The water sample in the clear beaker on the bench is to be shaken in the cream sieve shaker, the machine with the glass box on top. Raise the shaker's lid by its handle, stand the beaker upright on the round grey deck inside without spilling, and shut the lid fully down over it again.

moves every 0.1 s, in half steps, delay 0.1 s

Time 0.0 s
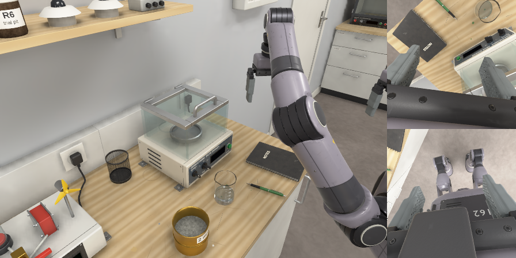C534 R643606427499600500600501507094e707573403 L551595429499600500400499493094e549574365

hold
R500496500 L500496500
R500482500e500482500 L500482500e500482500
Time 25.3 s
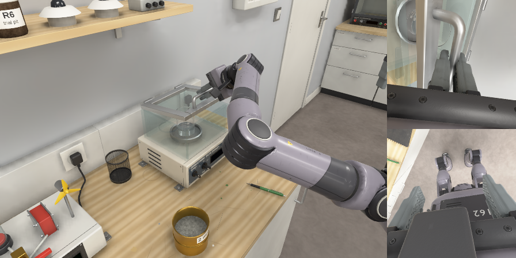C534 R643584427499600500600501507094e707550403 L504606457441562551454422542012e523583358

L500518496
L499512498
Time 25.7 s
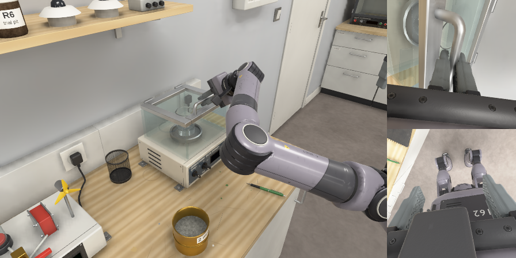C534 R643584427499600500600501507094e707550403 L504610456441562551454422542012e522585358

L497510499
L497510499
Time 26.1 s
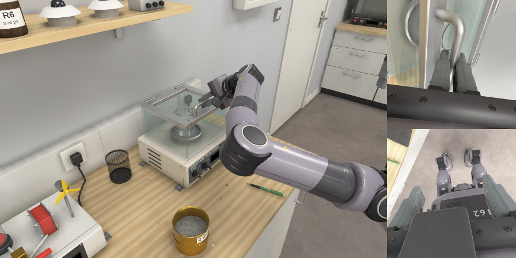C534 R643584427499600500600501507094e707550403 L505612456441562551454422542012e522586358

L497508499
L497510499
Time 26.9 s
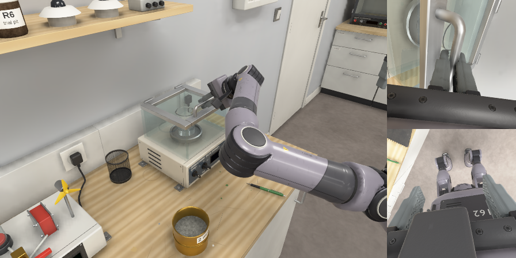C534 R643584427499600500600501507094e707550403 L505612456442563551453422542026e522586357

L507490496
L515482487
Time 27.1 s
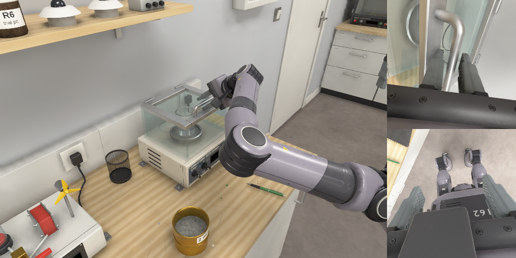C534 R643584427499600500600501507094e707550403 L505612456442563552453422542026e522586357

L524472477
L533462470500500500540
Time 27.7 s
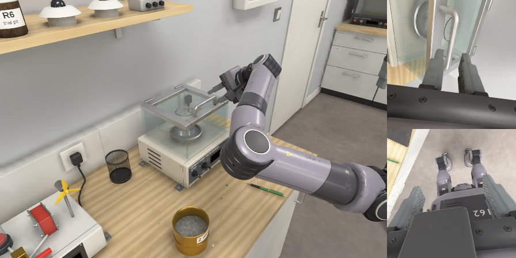C534 R643584427499600500600501507094e707550403 L514601448442563552453422542027e522585353

L540458466500500500536
L527472475
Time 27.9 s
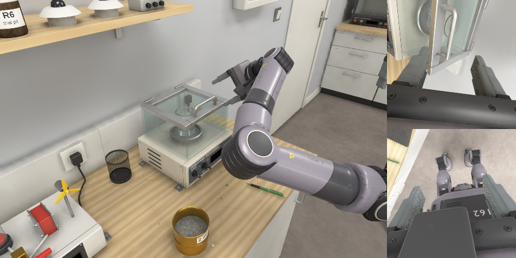C534 R643584427499600500600501507094e707550403 L521594442442563552453422542081e523582352

L514486488
hold
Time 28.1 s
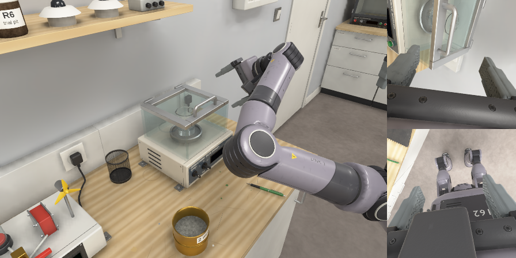C534 R643584427499600500600501507094e707550403 L523592440442562552453422541094e523582351

hold
L498500501
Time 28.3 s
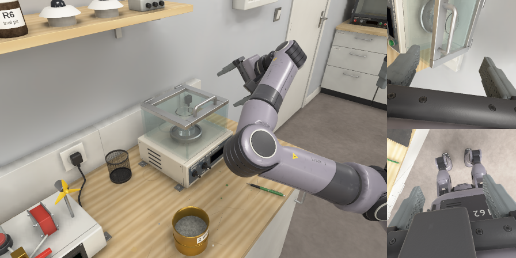C534 R643584427499600500600501507094e707550403 L524591439442563552453422542094e523581351

hold
hold
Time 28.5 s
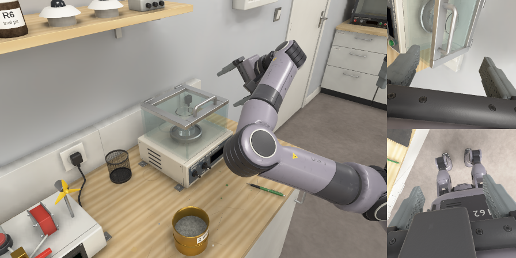C534 R643584427499600500600501507094e707550403 L523591439442563552453422542094e523581351

hold
hold
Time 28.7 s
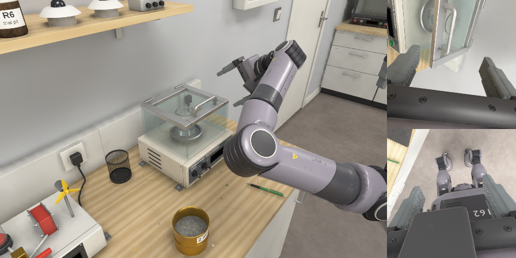C534 R643584427499600500600501507094e707550403 L523591439442563552453422542094e523581351

hold
hold
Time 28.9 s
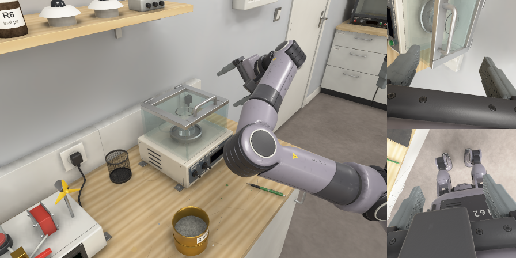C534 R643584427499600500600501507094e707550403 L523591439442563552453422542094e523581351

hold
hold
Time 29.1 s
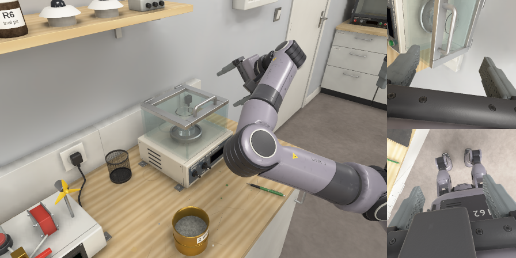C534 R643584427499600500600501507094e707550403 L523591439442563552453422542094e523581351

done
